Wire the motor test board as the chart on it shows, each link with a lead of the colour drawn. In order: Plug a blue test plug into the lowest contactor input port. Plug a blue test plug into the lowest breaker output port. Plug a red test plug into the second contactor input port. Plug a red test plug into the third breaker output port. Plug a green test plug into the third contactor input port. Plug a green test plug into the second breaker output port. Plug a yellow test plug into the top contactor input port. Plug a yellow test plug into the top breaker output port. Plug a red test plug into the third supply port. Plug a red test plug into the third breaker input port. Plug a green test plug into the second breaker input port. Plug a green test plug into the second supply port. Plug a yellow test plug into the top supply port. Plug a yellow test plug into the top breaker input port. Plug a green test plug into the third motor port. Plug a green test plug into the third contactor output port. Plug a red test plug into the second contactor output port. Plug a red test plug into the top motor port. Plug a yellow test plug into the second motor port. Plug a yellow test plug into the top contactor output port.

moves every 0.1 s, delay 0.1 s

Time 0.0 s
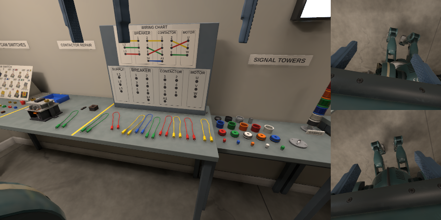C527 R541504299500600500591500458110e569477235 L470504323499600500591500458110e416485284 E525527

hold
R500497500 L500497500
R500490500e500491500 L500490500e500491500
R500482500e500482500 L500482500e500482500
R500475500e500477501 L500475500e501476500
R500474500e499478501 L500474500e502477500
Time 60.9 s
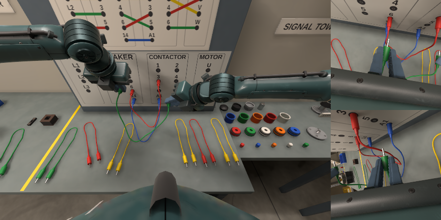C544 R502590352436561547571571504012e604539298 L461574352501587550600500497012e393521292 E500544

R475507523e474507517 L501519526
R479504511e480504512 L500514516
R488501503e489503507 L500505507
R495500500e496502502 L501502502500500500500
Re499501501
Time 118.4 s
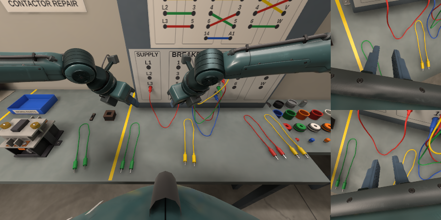C544 R509586342473586543584500554026e595522301 L469586343537585537584486448026e387526288 E500544

R482507470500464500500 L480508468504537505500
R482507471500463500500 L480508470504537504500
R482509471500463499500 L481508471504538503500
R481509473500462499500 L481509472503539502500e488511482
R481509474500462500500 L482509473503539501500e492507486
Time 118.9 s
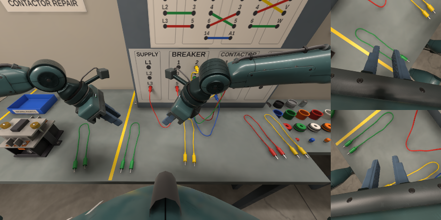C544 R500590326453587517533499594026e598527300 L459590327548586514534496406026e375534274 E500544

R481509475500461500500 L482509474502539501500
R481510474500461500500 L483509474502539500500
R480509476500461500500e475516515 L483509475501539500500
R481510476500461500500 L483510476501539500500
R481510478501461500500 L483510477500539500500
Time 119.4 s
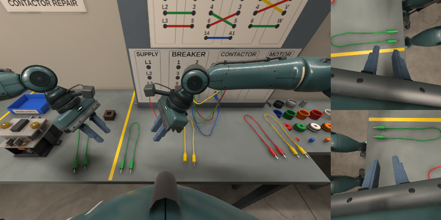C544 R490595313453587482465500594026e590536306 L450595313547587483466500406026e373538269 E500544

R482511479501462500500 L484510478500539500500
R481511480500461500500e459515513 L484511480500539501500
R482512482500461500500e455511510 L484512482500539501500
R483513485500461500500 L485513485499539500500e509500516
R485515489500462500500 L486514489499538500500e511498518
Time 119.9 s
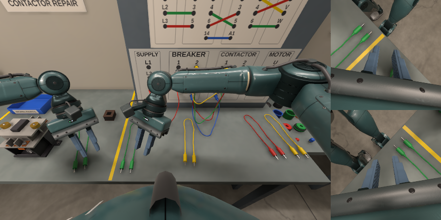C544 R481600303475587456413500550026e570544313 L442601302525587457414500449026e375539274 E500544

R489515495500466500500 L489515496500534500500
R492515500501472500500 L492515501500528500500
R496512504501481501500 L495512504500520500500
R498509505500489501500 L498508505500512500500
R500505504500495500500 L499504503
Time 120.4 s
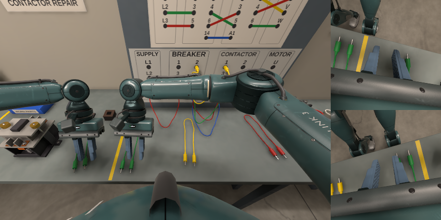C544 R476607302499586450400500503026e551549313 L438607301502586450400500497026e381540283 E500544

L500502501
hold
hold
hold
hold
B500503500
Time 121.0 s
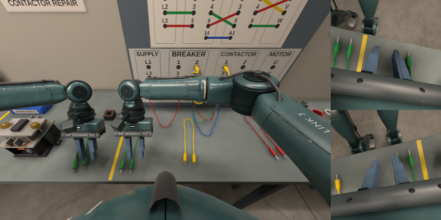C544 R476608302500587450400500500026e549550313 L437608302501586450400500499026e382540284 E500544

B500509500
B500515500
B501517500
B501513500
hold
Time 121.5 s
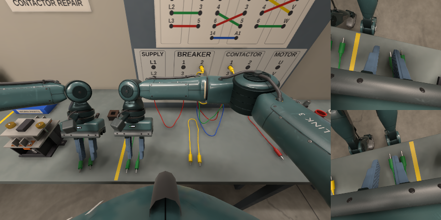C544 R476608302500587450400500500026e550550313 L438608302501586450400500499026e383540284 E500544

hold
hold
hold
hold
hold
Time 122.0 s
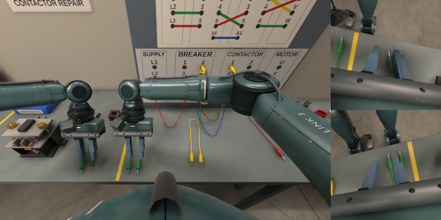C544 R476608302500587450400500500026e549550313 L437608302501586450400500499026e382540284 E500544

R500505501500499500500 L500501501500499500500
R500512502500498500500 L500503501
R500520502500497500500 L500505502500498500500
R501524502500497500500 L500506503500497500500
R501520502500497500500 L499506503
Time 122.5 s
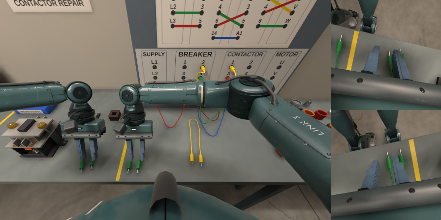C544 R476614303502586450400500497026e548553313 L437610303502586450400500497026e382541284 E500544

R500514502 L499504502500498500500
hold
R500502500
hold
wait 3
R501500501
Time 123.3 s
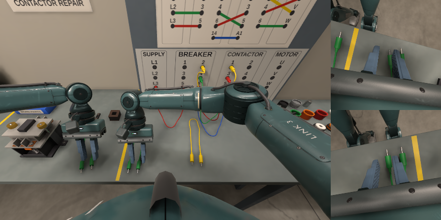C544 R476618304503586450400500495026e546556312 L437611303503586450400500494026e382542284 E500544

hold
hold
hold
R499505498500501500500
R498511497500503500500
R498516497500504500500e500506499
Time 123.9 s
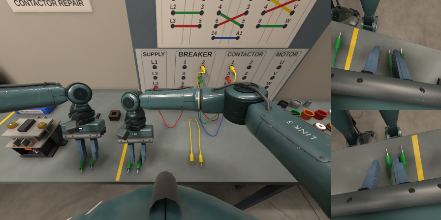C544 R476620304502586450400500496026e546557312 L437611303503586450400500494026e382542284 E500544

R498517499
R499514499
R500510500
R500504500
hold
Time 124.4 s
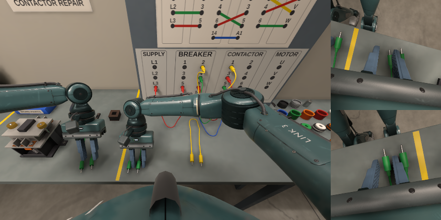C544 R476626303501586450400500499026e546560311 L437611303503586450400500494026e382541284 E500544

hold
R500502500501500500474
hold
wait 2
R500502500
hold
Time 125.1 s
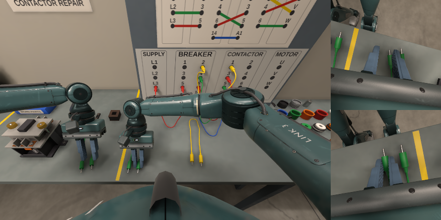C544 R476626303501587450400500499012e546560311 L437611303503586450400500494026e382541284 E500544

R501497500500500502500 L501500500
R502487500500500504500 L502501500
R505480501500500510500 L506502500
R510479501499499518500 L510503500501501500500
R515484501499498524500e555506498 L515504500
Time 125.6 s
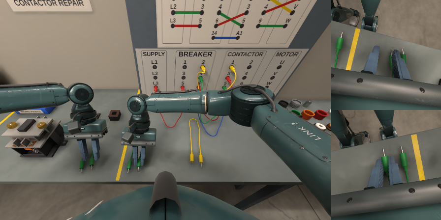C544 R477621303492587451400490499012e551559312 L439611303503586450400500494026e382542285 E500544

R517488501499498527500e557511493 L521505500500501500500
R517492501499498527500 L528507499500501500500
R517495501499498527500 L537510499500502500500
R515497501499498524500 L542512499500502500500e530506527
R512497500499499519500 L543512500500502500500e533504527
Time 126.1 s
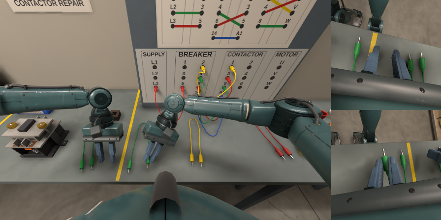C544 R485616304455573448416446496012e578566308 L453615303501587450400500497026e390544293 E500544

R507498500499499512500 L536510500501502500500e529506521
R504499500499499506500 L526507499e519505513
L514503500
R500501500500500500500 L505502500500500499500
hold
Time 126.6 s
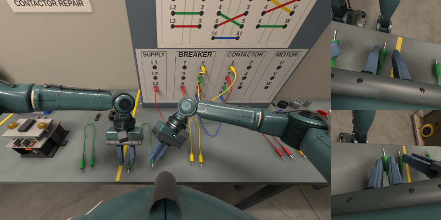C544 R488615304445564446426433496012e587572302 L467619303500587450400500500026e402546303 E500544

hold
hold
L501505501
L501511502500501500500
L501516502
L500517502
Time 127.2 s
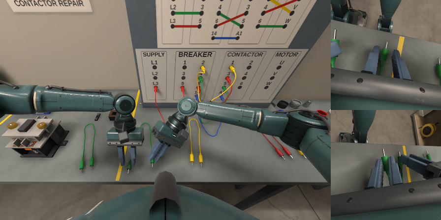C544 R488615304445565447426433496012e587572302 L467621303500587450400500500026e403548303 E500544

L500514501
L500509500
L500504500
hold
hold
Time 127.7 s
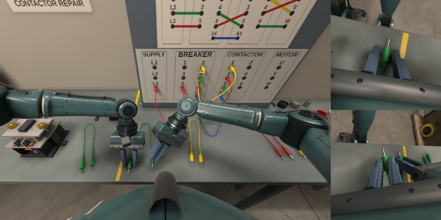C544 R488615304445565447426433496012e587572303 L467627304500587450400500501026e404551303 E500544

L500502500500500500474
hold
hold
hold
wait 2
R501495499 L499497499
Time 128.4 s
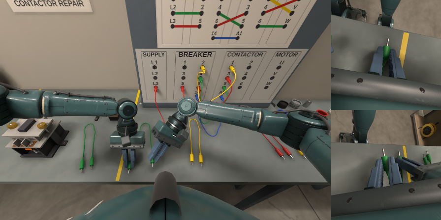C544 R488615304445565447426433496012e587572303 L467627304500587450400500501012e404551303 E500544

R502486499500501500500 L498486498
R504473498500503497500 L495469497500498500500e489481495
R505461497500505493500e508473506 L490452497500495501500
R505456496500508488500e507462508 L484443496499492501500
R504457497499512483500e502458509 L478441496499489500500
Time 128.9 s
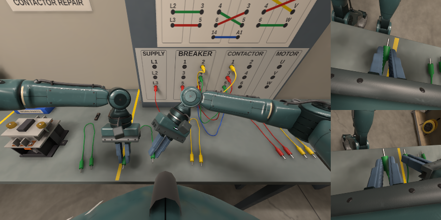C544 R490602303447568450421438500012e589566303 L464612303502587451400500496012e400544301 E500544

R503462497497517480500e497458509 L474446496499485500500
R502464499496523479500e496457507 L475450498500479500500
R503468502494529480500 L480456501500473500500
R504472504493533483500 L487463504500468500500
R504476507492536487500e507468495 L494471507499465500500
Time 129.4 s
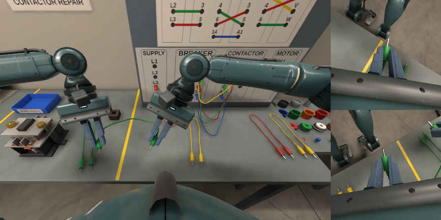C544 R492583302457583464412470536012e589543307 L453585302520587455408500461012e383532285 E500544

R504480508492538490500e509471493 L499477509500463500500
R504483510491539493500e511475491 L502482510500462500500
R505486511492539495500e512477489 L505486512500461500500
R507488513492540496500e512478488 L508488514500460500500
R510490514492539497500e514480487 L511490515500460500500
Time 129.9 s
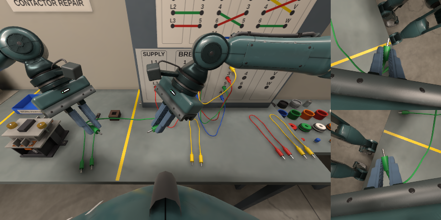C544 R494575307451586484453490588012e594529303 L453575307544587477453500411012e375531271 E500544

R514492517493539498500 L513493517499460500500
R516495519494540499500 L515495520499460499500
R518497520494540500500 L517497522499460499500
R521499521495539501500e513486484 L520499523499461499500
R523501523496539501500e512486485 L522501524498461499500e513483517
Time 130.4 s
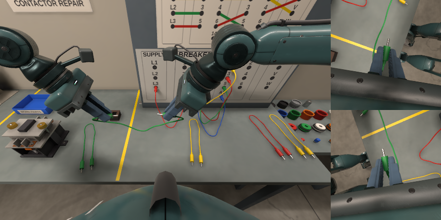C544 R502572316451587509521501598012e602521296 L461573317549587509522498403012e373530268 E500544

R524503525497539502500e509488487 L523502525498461499500
R525503527497539502500 L524502527498461498500
R524503528497538502500 L524503529498461497500
R522502531497537502500 L524502532498462497500
R520501534497536503500 L523501535498463496500
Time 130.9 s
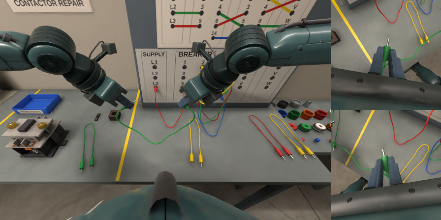C544 R514573330464586535578507562012e606516290 L473574331535586536579493439012e384519281 E500544

R516500538498534505500e490495505 L523499539498466495500e541483531
R512498544498532506500e486496509 L523497544499468493500e542487528
R507499550499528507500e482499513 L522498550499472493500e541494527
R503504554499522507500e480505517 L519503554500477493500e537504525
R499512551500515505500 L514511551500484494500e531511522
